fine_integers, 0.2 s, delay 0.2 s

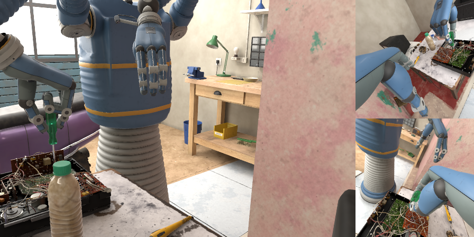R 503 -575 235, -17 7 -98, 3 100 6, 6, tips 27 53 197, 30 99 199, 11 71 102, -18 61 94. L 483 -237 318, 0 0 -100, -86 50 0, 154, tips 26 17 196, 37 -167 198, 7 -168 200, -22 -169 194. Camera 1344 -842 464, -72 64 -25, 66 75 2
50282,-57502,23470,-422,-29700,-1002,597,2655,5338,19699,2960,9950,19934,1120,7100,10167,-1822,6087,9444,48300,-23703,31779,15650,-27222,5,15360,2643,1729,19639,3711,-16705,19850,706,-16766,19956,-2207,-16854,19367

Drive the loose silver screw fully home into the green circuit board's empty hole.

50301,-57448,23559,7120,-28537,-391,33,2799,6310,19452,3084,8946,19664,1119,7105,10162,-1825,6082,9450,48290,-23638,31772,15649,-27212,-23,15360,2643,1729,19639,3711,-16705,19850,706,-16766,19956,-2207,-16854,19367
